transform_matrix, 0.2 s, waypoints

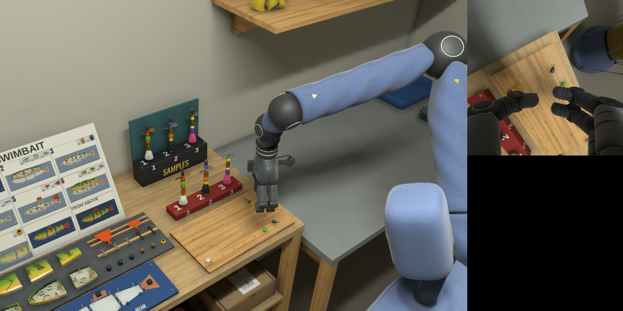R 621 -68 965, 0 0 -100, -90 43 0, 21, tips 0 -22 158, 15 21 160, -15 21 160. Base. Camera -211 671 1937, 65 -49 -59, -57 -82 5
matrix: -0.434 -0.901 -0.003 0.621 -0.901 0.434 -0.001 -0.068 0.002 0.003 -1.000 0.965; gripper: 0.021; thumb: 0.000 -0.022 0.158; index: 0.015 0.021 0.160; middle: -0.015 0.021 0.160
base: 0.000 0.000 0.000

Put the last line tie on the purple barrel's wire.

matrix: -0.109 -0.994 -0.004 0.613 -0.994 0.109 -0.001 -0.073 0.001 0.004 -1.000 0.957; gripper: 0.020; thumb: 0.000 -0.023 0.158; index: 0.015 0.021 0.161; middle: -0.015 0.022 0.160
